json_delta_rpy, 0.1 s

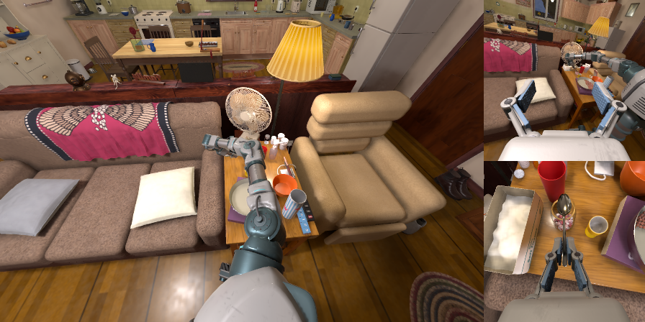R 320 -740 124, -57 -38 -73, -56 83 1, 7. L 476 193 531, 6 -100 -7, -98 -7 17, 96. Base. Head -72 50. Camera 63 -76 915, 19 -61 -77, -95 -31 0

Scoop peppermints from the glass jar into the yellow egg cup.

{"right": {"position": {"x": 0.4, "y": -1.6, "z": 1.9}, "rotation": {"roll": 0.5, "pitch": -1.2, "yaw": -0.8}, "grip": 0.07}}
